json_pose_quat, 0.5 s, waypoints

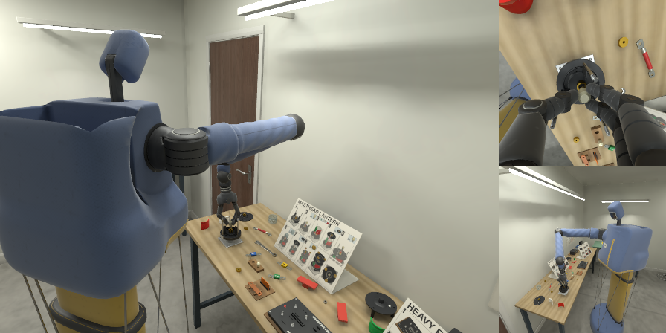R 636 -155 975, -2 -14 -99, 51 -85 11, 11, tips 0 -18 177, 15 15 178, -15 16 178. Base. Camera -682 -696 1780, 90 30 -32, 32 -95 3
{"arm": {"position": [0.636, -0.155, 0.975], "rotation": [0.067, 0.961, 0.266, -0.028], "gripper": 0.011, "thumb": [0.000, -0.018, 0.177], "index": [0.015, 0.015, 0.178], "middle": [-0.015, 0.016, 0.178]}, "base": [0.000, 0.000, 0.000]}

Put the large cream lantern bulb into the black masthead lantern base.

{"arm": {"position": [0.636, -0.155, 0.959], "rotation": [0.066, 0.961, 0.266, -0.027], "gripper": 0.000, "thumb": [0.000, -0.008, 0.173], "index": [0.015, 0.008, 0.175], "middle": [-0.015, 0.008, 0.176]}}
